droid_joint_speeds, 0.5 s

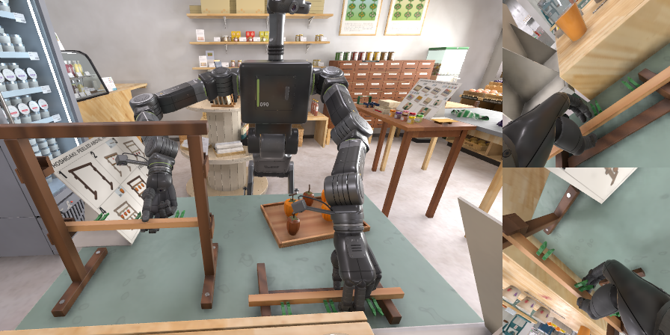R joints 70 55 -81 90 -137 33 40, 663 -290 156, 96 27 -1, 0 -4 -100, 11, tips 16 32 124, 24 59 126, 7 58 125, -10 43 56, -22 42 51. L joints 70 6 -58 32 33 -52 37, 723 142 38, 0 -1 -100, -99 -13 0, 29, tips 15 -25 125, 24 -70 125, 7 -69 125, -10 -40 66, -22 -39 59. Torso joints 265. Base. Camera 1063 -20 491, -90 -7 -43, -8 100 -1

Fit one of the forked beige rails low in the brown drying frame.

[0.00, 0.00, 0.00, 0.00, 0.00, 0.00, 0.00, 0.77, -0.001, -0.029, 0.005, 0.001, 0.024, 0.003, 0.001, 0.024, 0.004, 0.000, 0.000, 0.003, 0.000, 0.000, 0.000, 0.00, 0.00, 0.00, 0.01, 0.00, 0.00, 0.00, 0.88, 0.000, -0.012, 0.000, 0.000, 0.014, 0.000, 0.000, 0.014, 0.000, 0.000, 0.000, 0.000, 0.000, 0.000, 0.000, 0.000, 0.000, 0.000, 0.000]
